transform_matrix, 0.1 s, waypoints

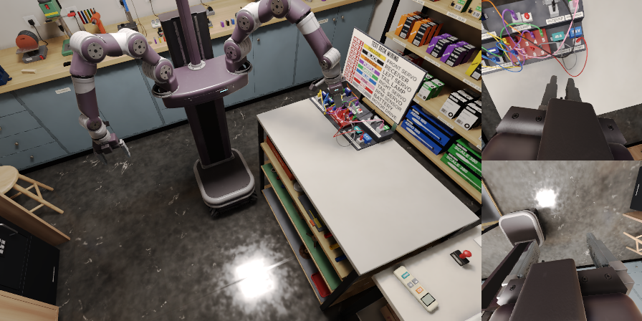R 238 -499 121, 0 0 -100, 0 -100 0, 94. L 443 510 217, 16 30 -94, 91 -40 3, 20. Base. Camera 1163 -175 978, -61 17 -78, 36 93 -8
right matrix: 1.000 0.000 -0.002 0.238 0.000 -1.000 0.001 -0.499 -0.002 -0.001 -1.000 0.121; gripper: 0.094
left matrix: 0.371 0.914 0.161 0.443 0.864 -0.404 0.302 0.510 0.341 0.027 -0.940 0.217; gripper: 0.020
base: 0.000 0.000 0.000

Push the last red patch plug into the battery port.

right matrix: 1.000 0.000 -0.001 0.239 0.000 -1.000 0.001 -0.499 -0.001 -0.001 -1.000 0.120
left matrix: 0.331 0.935 0.124 0.419 0.883 -0.354 0.309 0.502 0.333 0.007 -0.943 0.207
